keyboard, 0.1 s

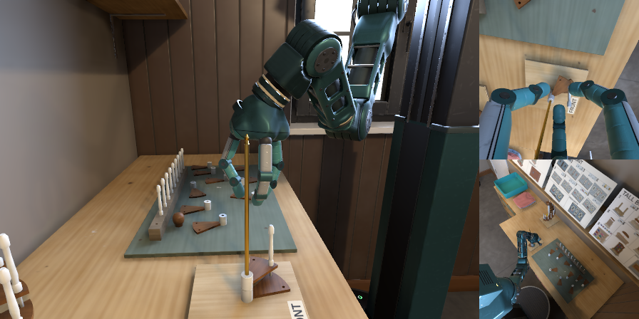R 23 187 436, -8 99 -10, 94 4 -32, 31, tips 0 -23 152, 21 12 152, -20 12 152. Base. Camera 337, 0 28 96, 100 1 0

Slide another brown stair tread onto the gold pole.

> a2 f1 w25 k1 e4 j1 x1
